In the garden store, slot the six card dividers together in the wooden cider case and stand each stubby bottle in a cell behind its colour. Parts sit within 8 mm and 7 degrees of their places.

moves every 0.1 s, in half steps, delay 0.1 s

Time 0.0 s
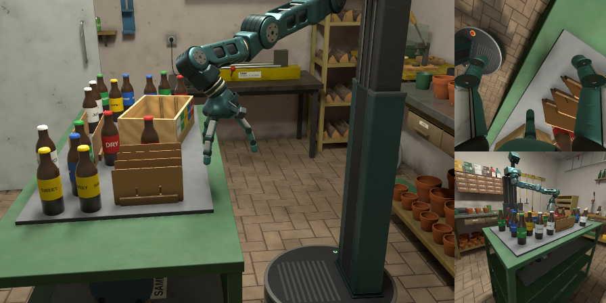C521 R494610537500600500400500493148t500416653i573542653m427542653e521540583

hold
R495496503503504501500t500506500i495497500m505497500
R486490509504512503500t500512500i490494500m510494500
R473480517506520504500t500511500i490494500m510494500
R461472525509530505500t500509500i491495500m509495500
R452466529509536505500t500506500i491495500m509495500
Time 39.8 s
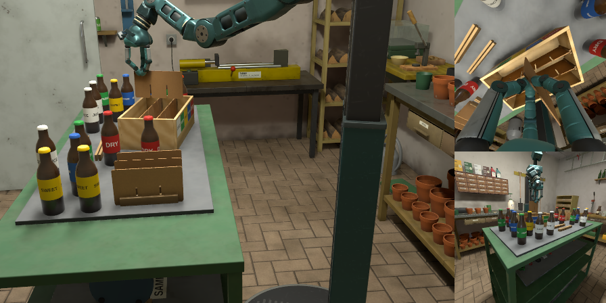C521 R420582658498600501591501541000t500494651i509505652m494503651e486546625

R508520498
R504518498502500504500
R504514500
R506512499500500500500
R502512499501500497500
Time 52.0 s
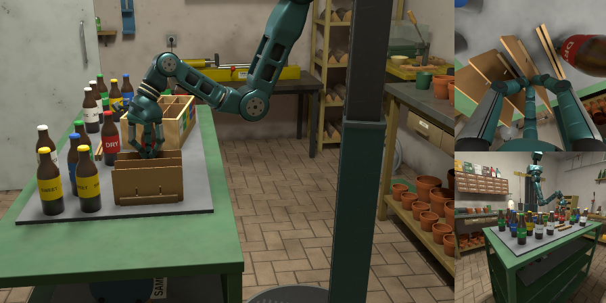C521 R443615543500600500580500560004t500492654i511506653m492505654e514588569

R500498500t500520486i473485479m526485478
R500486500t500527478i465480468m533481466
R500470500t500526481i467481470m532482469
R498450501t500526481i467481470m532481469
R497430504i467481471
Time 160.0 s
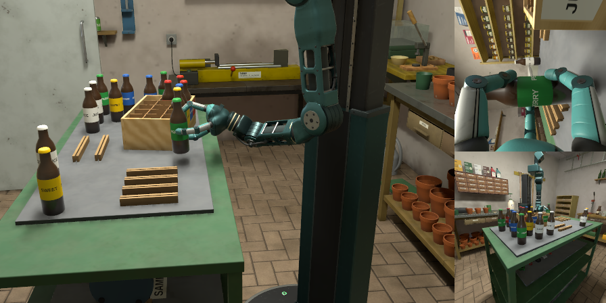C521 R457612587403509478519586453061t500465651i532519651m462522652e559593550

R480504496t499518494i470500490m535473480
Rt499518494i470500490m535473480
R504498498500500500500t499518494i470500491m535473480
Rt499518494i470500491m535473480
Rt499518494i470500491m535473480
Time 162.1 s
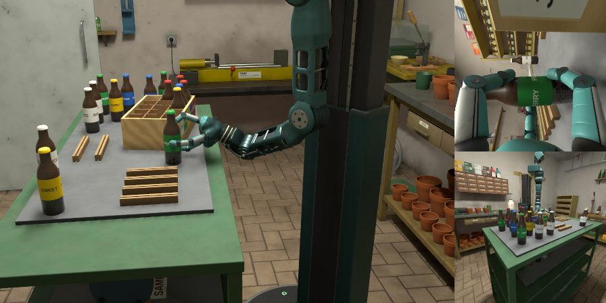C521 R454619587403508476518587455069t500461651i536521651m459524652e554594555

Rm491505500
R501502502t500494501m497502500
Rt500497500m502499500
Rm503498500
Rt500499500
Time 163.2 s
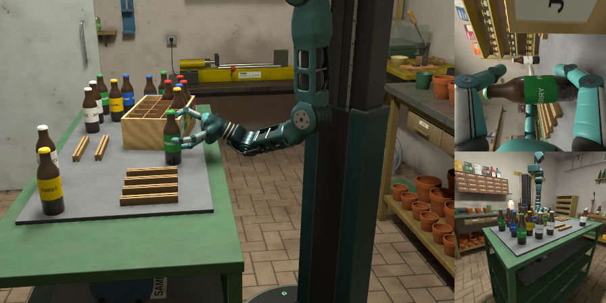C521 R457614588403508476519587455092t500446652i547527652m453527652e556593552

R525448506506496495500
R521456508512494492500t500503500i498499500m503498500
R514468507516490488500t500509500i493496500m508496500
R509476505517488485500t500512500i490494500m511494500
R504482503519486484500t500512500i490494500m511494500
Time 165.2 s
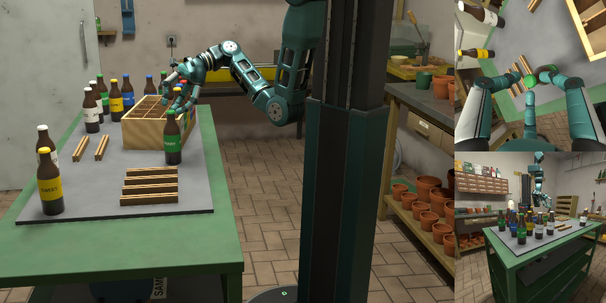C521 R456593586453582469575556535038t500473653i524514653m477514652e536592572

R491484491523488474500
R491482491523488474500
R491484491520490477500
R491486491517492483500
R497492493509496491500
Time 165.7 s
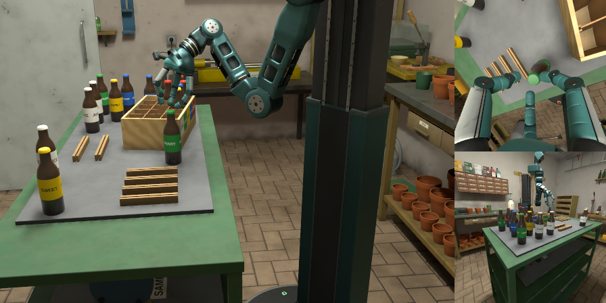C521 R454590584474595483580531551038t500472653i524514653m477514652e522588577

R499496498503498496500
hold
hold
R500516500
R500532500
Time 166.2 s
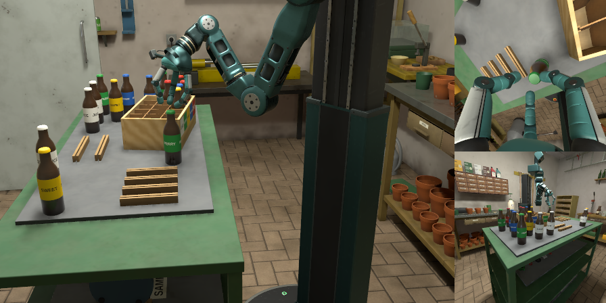C521 R454590584476596484580529552038t500472653i524514653m477514652e521587577

R502540499
R502536499t500503500i497498500m502499500
R500524500t500509500i492496500m507496500
R500510500t500507500i495497500m505497500
Rt500508497i489494495m510494496
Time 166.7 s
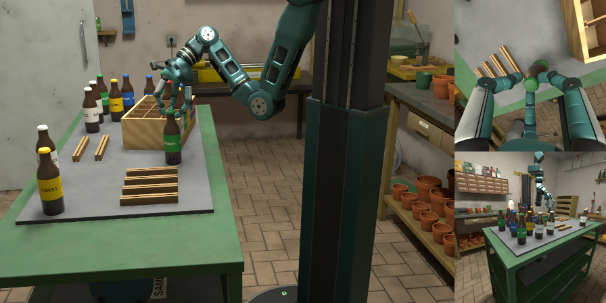C521 R454598584476596484580529552026t500479653i519511653m481511652e526589575

Rt500502500i499499500m501499500
R500500500t500504499i494497498m505497498
Rt500515493i481489490m518489490
R500498500t500525486i469482478m531482479
R500486500t500527483i466480473m534481474
R500466500t500526484
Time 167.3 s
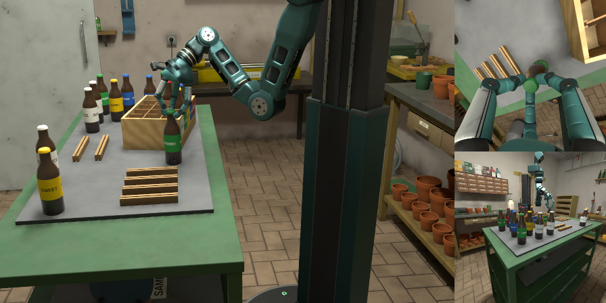C521 R454598584476596484580529552020t500483651i516509652m483510651e526589575

R500436504501502502500
R500410513500504500500i467481474
R499396527500510500500
R497398541500516500500
R496414562500524500500
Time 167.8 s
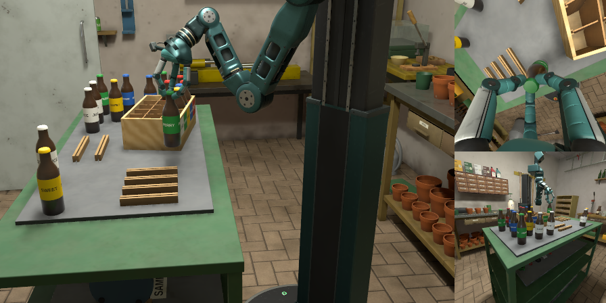C521 R454578587474596485583530548020t500483651i516509652m483510651e513582585

R495430580500530500500
R497452592500534500500
R496470599500536500500
R494488605502536499500
R494500605502536499500
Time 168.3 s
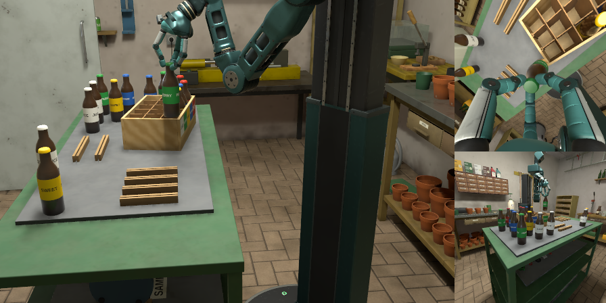C521 R452565610472596493593529522020t500483651i516509652m483510651e508573598

R494508600503534501500
R494512591503530501500
R496510566503520501500
R499504540501512502500
R500500518501506502500
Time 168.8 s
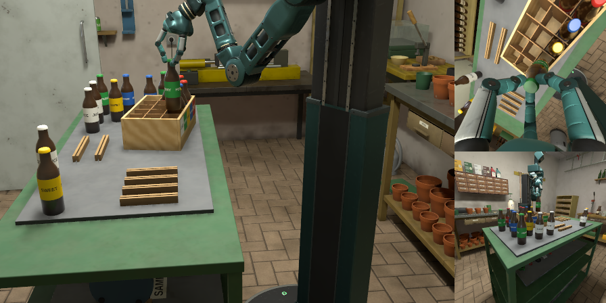C521 R450568633471596500596529498020t500483651i516509652m483510651e510571604

hold
R501496497
hold
hold
hold
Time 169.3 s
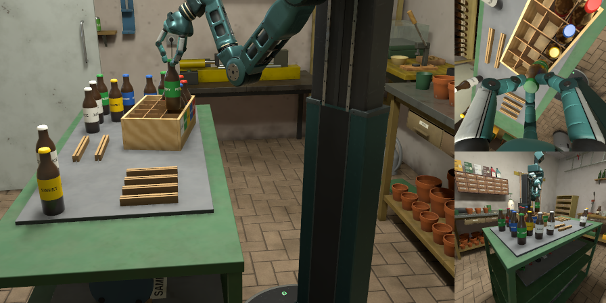C521 R450568635471596501595529497020t500483651i516509652m483510651e510571604

hold
R502494499
Rt500525485i466482474m533482475
Ri466482474m533482475
Ri466482474m533482475
Ri466482473
R502502499502500499500i466482473m533482474
R503510496501500497500i466482473m533482474
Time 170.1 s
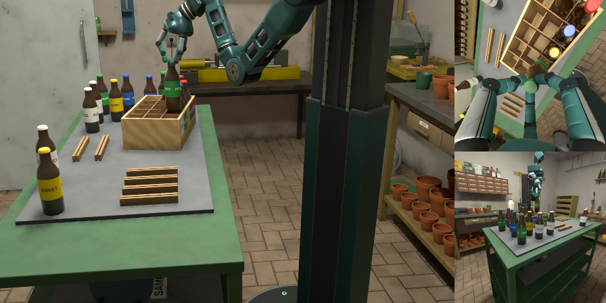C521 R450568635471596502596529497020t500483651i516509652m483510651e510571604

R503516496501500497500t500523487i468483477m531484478
R501520497t500521488i470484478m530484479
R502528499t500520489i471485480m528485481
R502542499i471486480m528486481
R502556499t500519490i472486481m527486482
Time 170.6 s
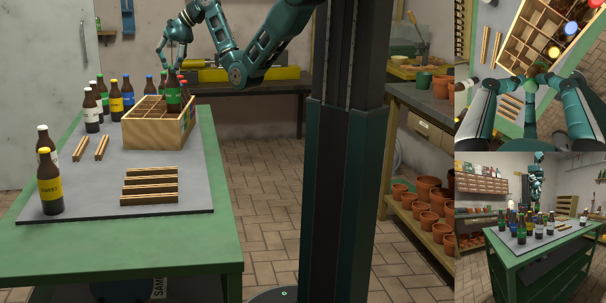C521 R450576635472596502596528497020t500483651i516509652m483510651e513575600

R502568499i472486482m527486483
R502570499i472486482m527487483
R502564499t500518490i473487482m526487483
R502550499i473487482m526487483
R502534499i473487483m526487484
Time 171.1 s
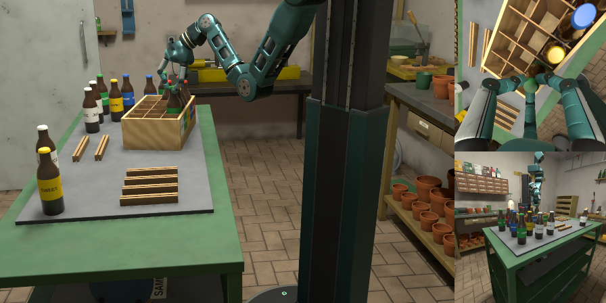C521 R450594634472596502596528497020t500483651i516509652m483510651e519582593

R502516499t500518491i473487483m526487484
Ri473487483m526487484
Ri473487483m526487484
Rt500517491i474487483m525488484
Ri474488483m525488484
R501500497t500509496i486493493m513493493
Rt500501500i499500500m501500500
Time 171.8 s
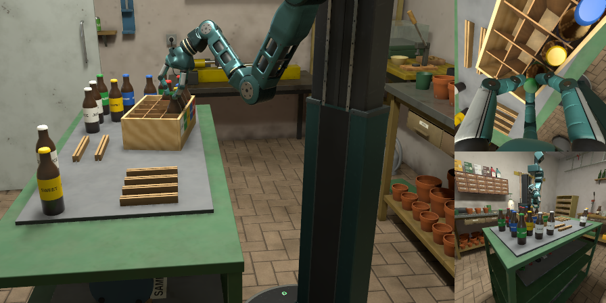C521 R450596635472596502596528497020t500483651i516509652m483510651e520582592

R500500500t500499500i501500500m499500500
R500500500t500498500i501501500m499501500
Rt500498499i501501499m499501499
Rt500498500i502501500m498501500
Rt500494500i505503500m495503500
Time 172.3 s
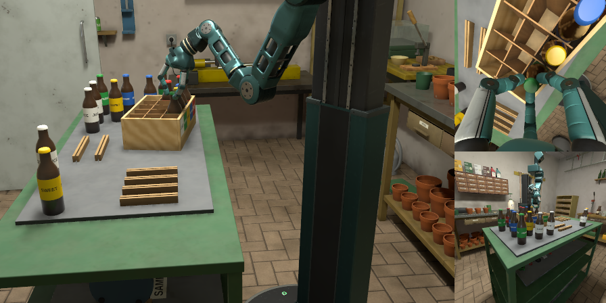C521 R451596634472596502596528497026t500480651i519511652m481511652e520582592

Rt500494501i505503500m496502501
hold
R500496500i501501500
R500484500t500499500
R499466498
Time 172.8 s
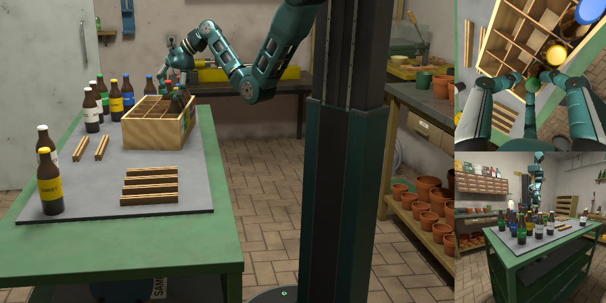C521 R450595634472596502596528497037t500474652i524514652m477513652e520582592

R490444489500498500500
R478434477500496500500
R454444453500492500500
R435464431500488500500i499500500
R424486418500486500500
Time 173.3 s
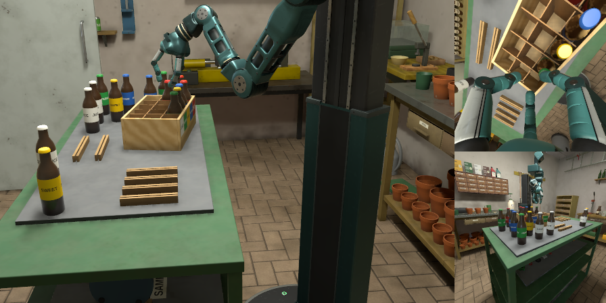C521 R444582627472596501596528501037t500474652i524514652m477513652e511577594

R420500414500486500500
R420508414500488500500
R421510416498488501500
R421510416498490501500
R419508416501490502500
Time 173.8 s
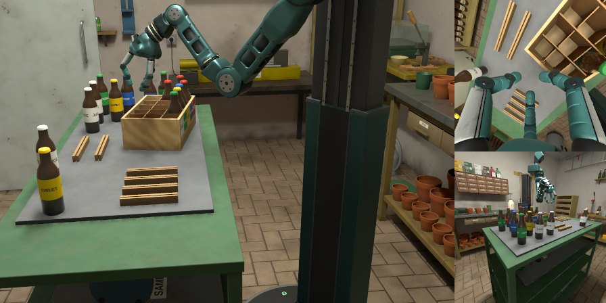C521 R423583605472596497595528512037t500473652i523513652m477513652e500574584

R421510416501490502500
R421510416499492503500
R421510416499492503500
R421508416499492503500
R421510416500494500500
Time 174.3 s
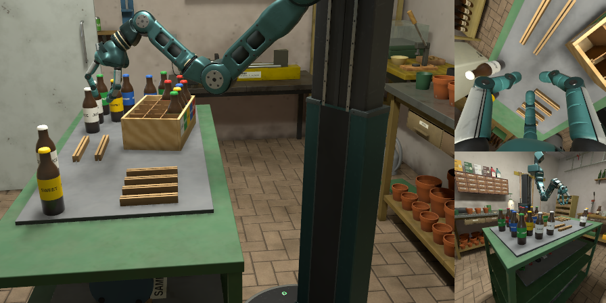C521 R402585582472596495594528520037t500473652i523513652m477513652e488567574

R421510416500496500500
R421508416499496503500
R421508416
R422508419499498503500
R428508426
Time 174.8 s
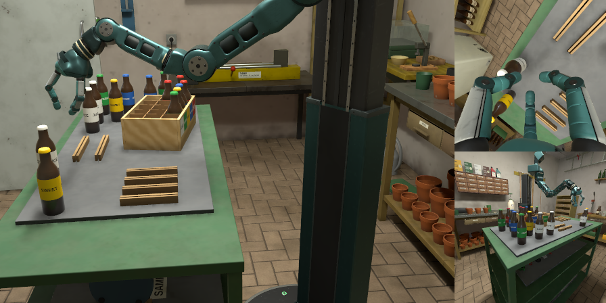C521 R381588559473596493593528523037t500473652i523513652m477513652e476552563

R446506446
R466502465
R484500485
hold
R499500503
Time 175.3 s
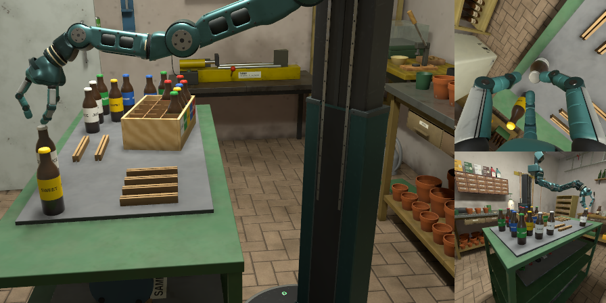C521 R371589548472596493593529524037t500473652i523513652m477513652e469540558

R499500503500498500500
hold
hold
hold
hold
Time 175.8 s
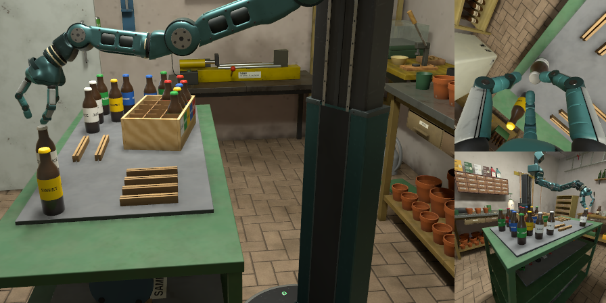C521 R371589548472596493593529524037t500473652i523513652m477513652e469539558

R501516502
R501532502
R503538501
R500534500t500502500i498499500m502499500
R500524500t500508500i493496500m507496500
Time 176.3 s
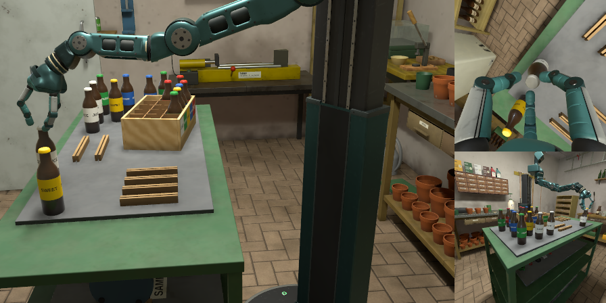C521 R371596549472596493593529524036t500474652i523513652m477513652e469539558

R500510500t500504500i498499500m502499500
Rt500508497i490494496m511494495
Rt500517492i478487488m523487487
Rt500524487i470483480m531482479
hold
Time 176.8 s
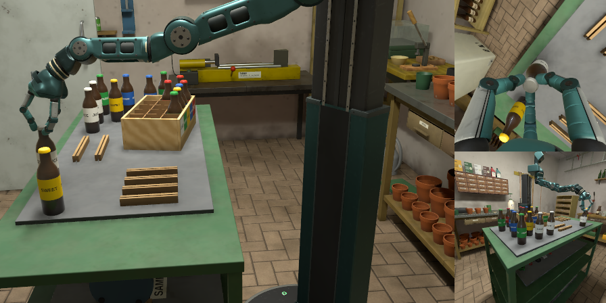C521 R371598549472596493593529524021t500482651i516509651m484509651e469539558

R500496500i472484480
Rt500523487i471483480
R500488500i470483479m530483479
R500476500t500524486i470482478m530482478
R508456507499500503500t500525485i468482476m532482476
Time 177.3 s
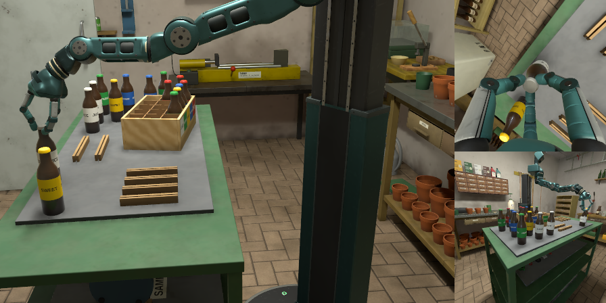C521 R371596549472596493593529524020t500482651i516509651m484509651e469539558

R523436520
R540426534
R559430550
R572444564
R579458569
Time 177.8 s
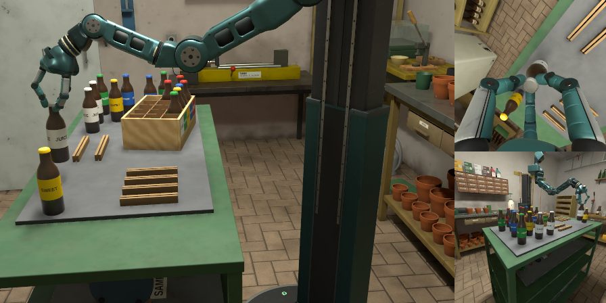C521 R382581559471595492592530524020t500482651i516509651m484509651e477555564

R580464571
R580468573501502497500
R580470573
R581470570500502500500
R581470570500504500500
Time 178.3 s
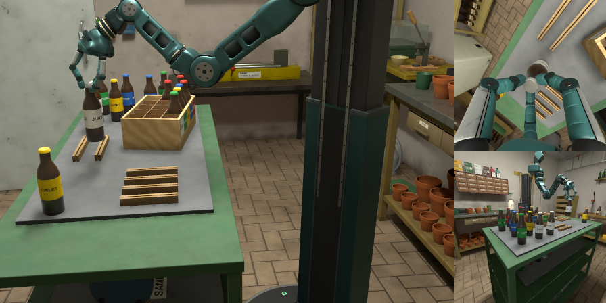C521 R403574578471595493593530523020t500482651i516509651m484509651e486565574

R582470572499506498500
R580470573499506498500
R580470573499506498500
R580470571500506500500
R580470573500508500500
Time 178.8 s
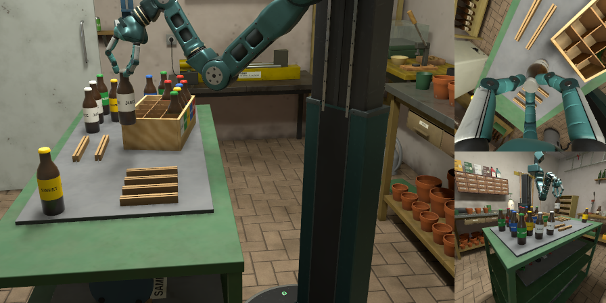C521 R424567597471595494594530517020t500482651i516509651m484509651e494569586

R582470572501508497500
R582474572501510497500
R579484569500510500500
R572500564500510500500
R557516551499508498500
